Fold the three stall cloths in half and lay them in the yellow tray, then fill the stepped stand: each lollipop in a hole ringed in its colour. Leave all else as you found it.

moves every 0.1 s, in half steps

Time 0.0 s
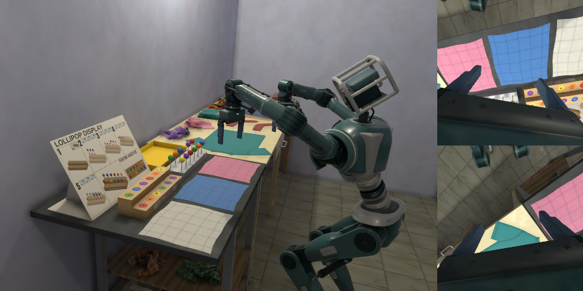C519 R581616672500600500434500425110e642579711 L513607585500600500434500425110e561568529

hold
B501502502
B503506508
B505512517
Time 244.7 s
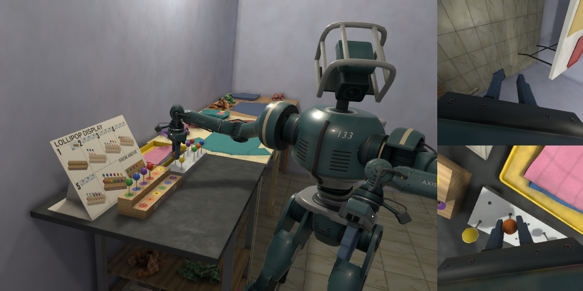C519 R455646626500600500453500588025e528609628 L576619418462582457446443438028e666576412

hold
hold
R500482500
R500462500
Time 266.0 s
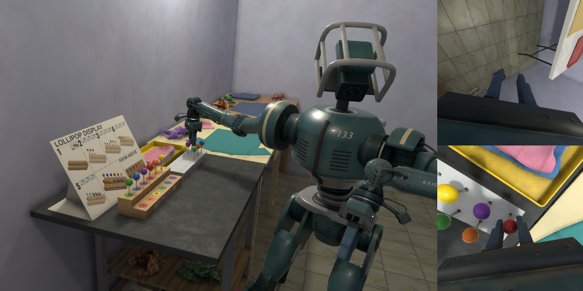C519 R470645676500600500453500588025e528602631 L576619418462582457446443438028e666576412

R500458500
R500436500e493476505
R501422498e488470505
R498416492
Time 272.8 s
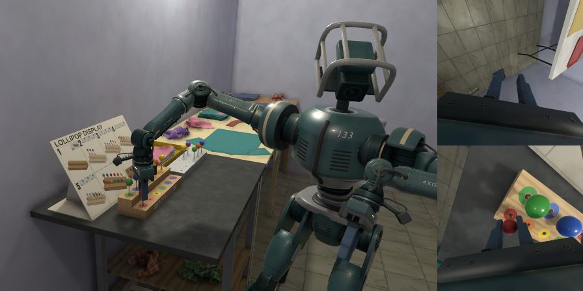C519 R439645525500600500453500588025e481560579 L576619418462582457446443438028e666576412

hold
hold
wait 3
R500500500500500500515
hold
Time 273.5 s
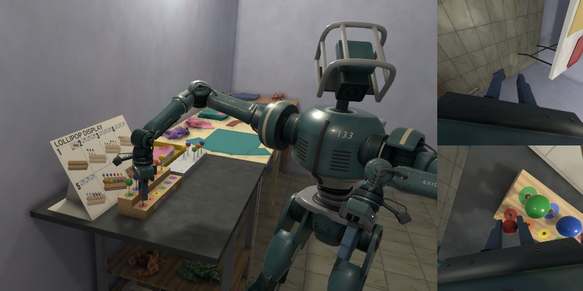C519 R439645525500600500453500588031e481560579 L576619418462582457446443438028e666576412

hold
hold
R500498500
R500480500
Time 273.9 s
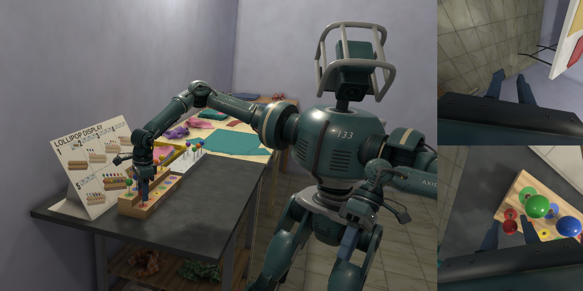C519 R439645525500600500453500588040e481560579 L576619418462582457446443438028e666576412

R500456500
R500428500498500499500
R502416505
R510432535
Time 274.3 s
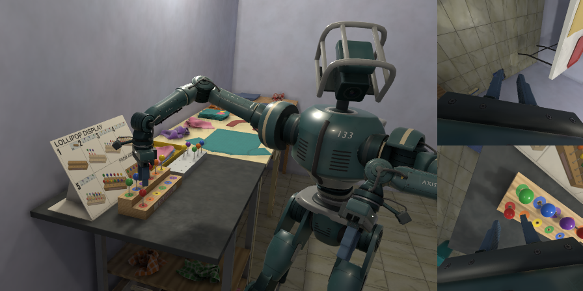C519 R439629526500600499453501588040e483555583 L576619418462582457446443438028e666576412

R518460567
R524484586e529546593
R528498595e532586600
R527504592e534630589
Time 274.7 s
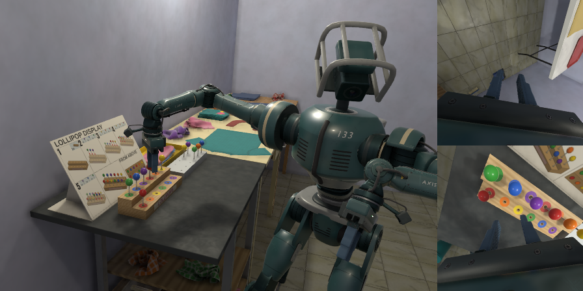C519 R444625545500600499453501588040e489566602 L576619418462582457446443438028e666576412

R527506583e534660559
R527508583e540656535
R529508593e549612531
R530506600e557568538
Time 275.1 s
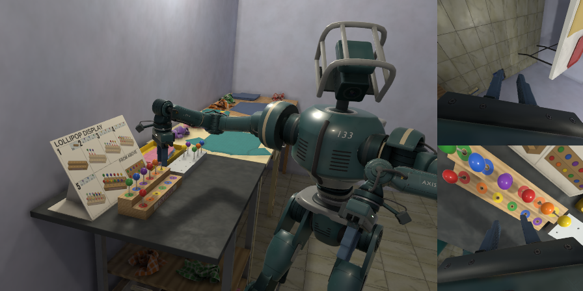C519 R450627563500600498453501588040e498597613 L576619418462582457446443438028e666576412

R530504600e559540541
R530502599e561522542
R530502599e561508542
R529504598e563496543
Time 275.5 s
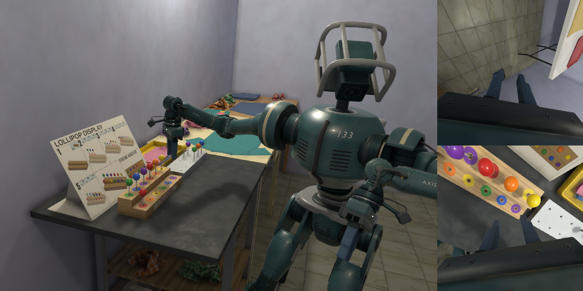C519 R456627585500600499453501588040e512603622 L576619418462582457446443438028e666576412

R529504598e563496539
R530502596e562500532
R528502595e558498527
R528504595e554498523
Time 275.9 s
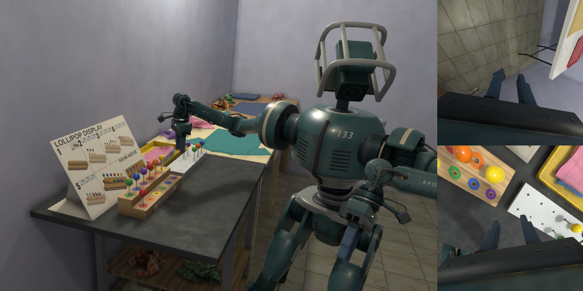C519 R463628606500600499453501588040e525603629 L576619418462582457446443438028e666576412

R530502596e552504517
R530502596e549500515
R529504593e545496513
R529504593
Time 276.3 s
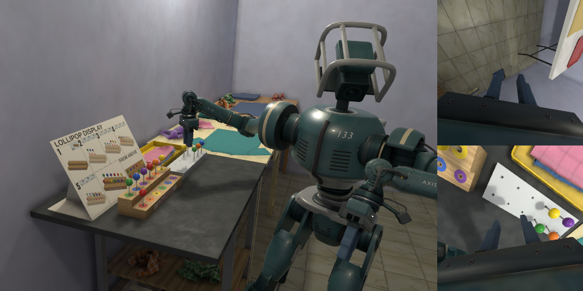C519 R469628627500600499453501588040e536603633 L576619418462582457446443438028e666576412

R529502593
R529502593
R529502593
R526504587
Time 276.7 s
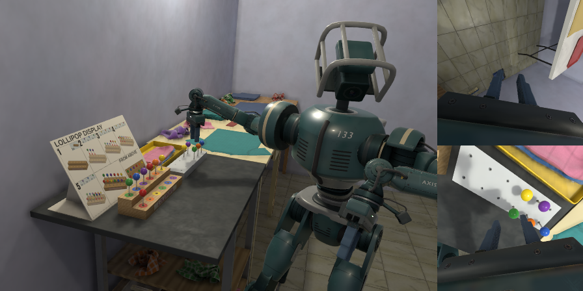C519 R475629647500600500453501588040e543601635 L576619418462582457446443438028e666576412

R522508576e514494503
R517510557e506500501
R512510541e503502499
R507506524
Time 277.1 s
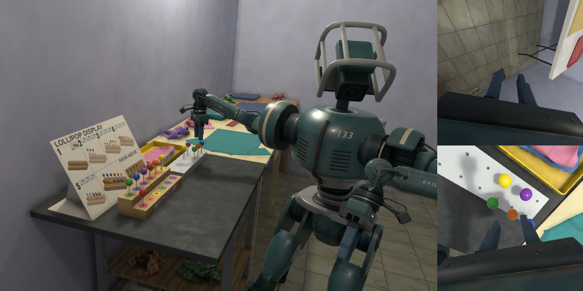C519 R479631659500600500453501588040e545600635 L576619418462582457446443438028e666576412

R502504508
hold
hold
R500510500500502500500
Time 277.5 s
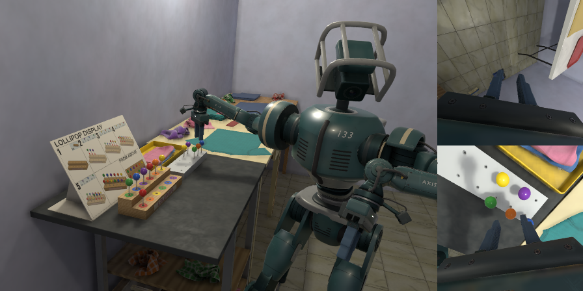C519 R479631659500600500453500588040e545600635 L576619418462582457446443438028e666576412

R502522501
R501536503
R500546500499500502500
R500544500
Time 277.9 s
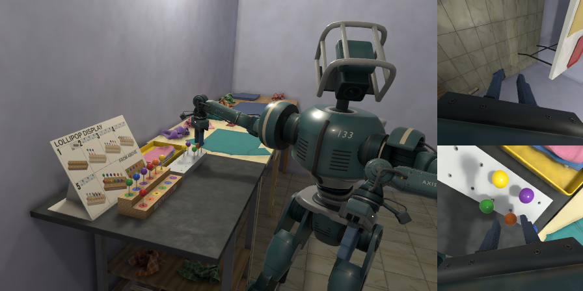C519 R479640660500600499453500589040e547603634 L576619418462582457446443438028e666576412

R500538500
R500528500
R500520500
R500510500
